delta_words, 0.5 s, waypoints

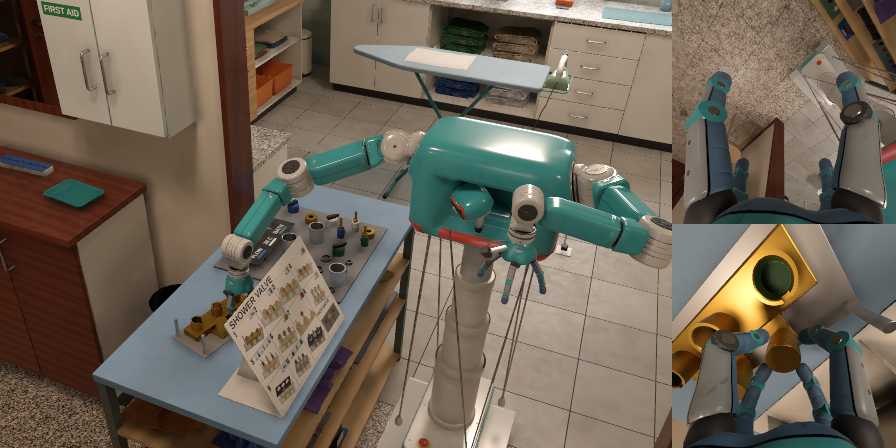R -253 1290 1487, 0 100 -1, 85 0 -52, 45, tips 0 -30 123, 29 0 123, 0 29 123, -28 0 123. L 436 957 1213, 0 100 0, -91 0 41, 126, tips 0 73 123, 73 0 123, 0 -73 123, -73 0 123. Base. Camera 1348, 1 55 83, 100 -2 0

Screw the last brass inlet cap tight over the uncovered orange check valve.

R away 1 tipaway 1 ccw 62 tipleft 1 close 10t500504500i495500500m500495500r504500500 L right 0 B500500500
